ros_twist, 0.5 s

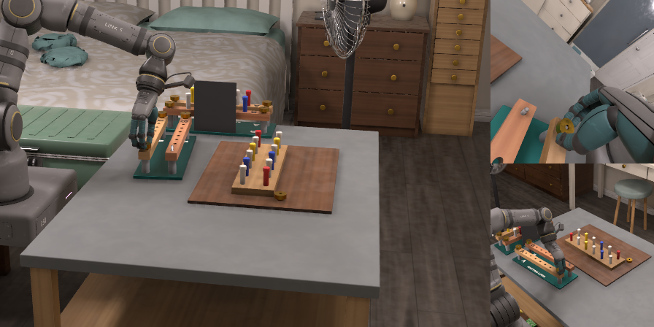R 373 87 80, 1 -1 -100, -24 -97 0, 19, tips 12 22 104, 17 54 105, 4 53 104. Base. Camera 834 -1588 662, -13 93 -34, 99 15 2

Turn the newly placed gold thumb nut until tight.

twist: {linear: {x: 0.000, y: 0.000, z: 0.001}, angular: {x: 0.00, y: 0.01, z: -0.16}}
gripper: {position: 0.003}
thumb: {thumb_x: 0.000, thumb_y: 0.002, thumb_z: -0.001}
index: {index_x: 0.001, index_y: 0.002, index_z: 0.001}
middle: {middle_x: 0.000, middle_y: 0.000, middle_z: 0.000}
cmd_vel: {linear: {x: 0.000, y: 0.000}, angular: {z: 0.000}}
